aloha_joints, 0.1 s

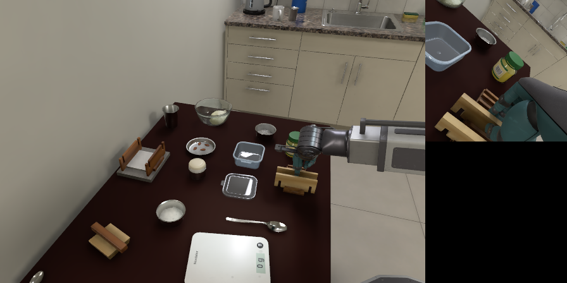R joints 3 78 50 -35 -74 89, 593 -127 58, -1 4 -100, 12 -99 -4, 5, tips 15 36 122, 24 56 122, 7 56 123, -9 32 78, -18 32 70. Torso joints 625. Base. Camera 537 732 768, 33 -74 -58, -92 -40 0
[0.052, 1.356, 0.050, -0.620, -1.300, 1.547, 0.05, 0.015, 0.036, 0.122, 0.024, 0.056, 0.122, 0.007, 0.056, 0.123, -0.009, 0.032, 0.078, -0.018, 0.032, 0.070, 0.625, 0.000, 0.000, 0.000]

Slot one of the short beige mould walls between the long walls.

[0.052, 1.361, 0.050, -0.619, -1.304, 1.544, 0.00, 0.016, 0.049, 0.118, 0.023, 0.053, 0.121, 0.006, 0.049, 0.120, -0.009, 0.031, 0.074, -0.017, 0.031, 0.067, 0.625, 0.000, 0.000, 0.000]
